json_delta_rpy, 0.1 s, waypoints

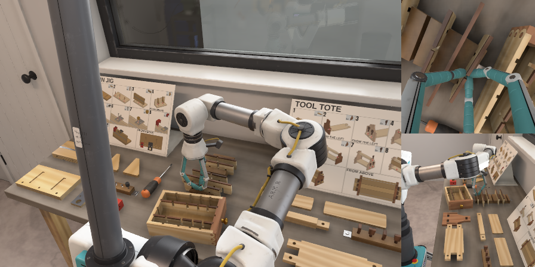R 521 83 44, 0 0 -100, -100 -2 0, 3, tips 0 -10 200, 7 4 199, -4 4 199. Base. Camera -216 -365 831, 73 41 -55, 44 -89 -9

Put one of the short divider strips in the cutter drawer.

{"arm": {"position": {"x": 0.0, "y": 0.0, "z": 0.1}, "grip": 0.00, "thumb": {"thumb_x": 0.0, "thumb_y": 11.9, "thumb_z": -4.4}, "index": {"index_x": -12.8, "index_y": -7.9, "index_z": -5.0}, "middle": {"middle_x": 10.1, "middle_y": -7.4, "middle_z": -5.9}}, "base": {"forward": -0.4, "left": -0.1, "turn_left": 0.0}}
